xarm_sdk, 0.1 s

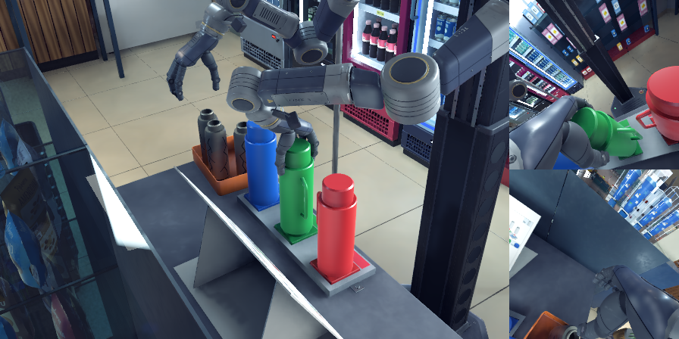R 464 -394 301, 0 0 -100, 98 -18 0, 79, tips 15 0 124, 21 93 125, 4 93 125, -12 94 121, -27 92 108. L 404 -93 212, 1 0 -100, 100 6 1, 68, tips 14 -5 124, 21 -88 125, 4 -88 125, -13 -82 122, -28 -83 109. Base. Camera 1020 658 844, -46 -69 -55, -81 59 -6
right.set_servo_cartesian([463.9, -393.9, 301.3, 179.9, 0.1, 79.6])
right.set_gripper_position(695)
right.move_thumb(15.0, -0.2, 124.3)
right.move_index(21.4, 93.1, 125.4)
right.move_middle(4.3, 93.5, 125.2)
right.move_ring(-12.2, 93.9, 121.4)
right.move_little(-27.2, 92.0, 108.2)
left.set_servo_cartesian([404.3, -92.5, 212.4, 179.5, 0.1, 93.3])
left.set_gripper_position(605)
left.move_thumb(14.2, -4.8, 124.4)
left.move_index(20.9, -88.4, 125.0)
left.move_middle(4.0, -88.0, 124.8)
left.move_ring(-12.7, -81.9, 121.6)
left.move_little(-27.7, -83.1, 109.1)
base.move(0.0, 0.0, 0.0)

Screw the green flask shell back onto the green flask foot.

right.set_servo_cartesian([464.0, -393.9, 301.3, 179.9, 0.1, 79.6])
right.set_gripper_position(691)
right.move_thumb(15.1, -0.1, 124.3)
right.move_index(21.4, 92.6, 125.4)
right.move_middle(4.4, 93.5, 125.2)
right.move_ring(-12.1, 94.4, 122.0)
right.move_little(-28.0, 95.0, 107.2)
left.set_servo_cartesian([402.7, -94.2, 210.8, 180.1, -0.1, 73.3])
left.set_gripper_position(474)
left.move_thumb(14.6, -27.7, 123.0)
left.move_index(20.1, -73.0, 124.4)
left.move_middle(5.0, -79.1, 124.0)
left.move_ring(-12.6, -82.1, 121.6)
left.move_little(-27.9, -84.0, 109.3)
base.move(0.2, 0.0, 0.0)
